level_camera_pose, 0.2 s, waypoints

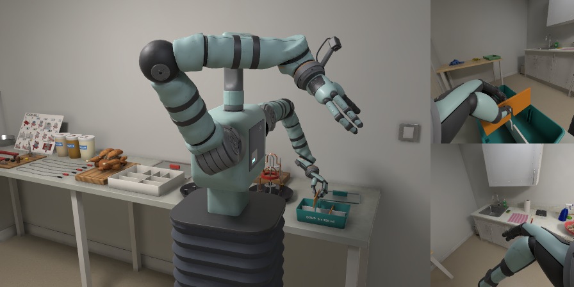R 273 145 747, 73 67 -16, -32 12 -94, 81, tips 13 -10 103, 18 89 104, 3 90 105. L 430 652 1585, -33 75 -58, -79 11 60, 0, tips 16 -37 102, 20 -50 104, 4 -46 101. Base. Camera 1633, -1 25 97, 100 2 0
R568536437573567484468512406081t500500500i500500500m500500500 L607663646467575442421511560000t500500500i500500500m500500500 B500500500

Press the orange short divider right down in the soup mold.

Lt500487494i499505499m499505497
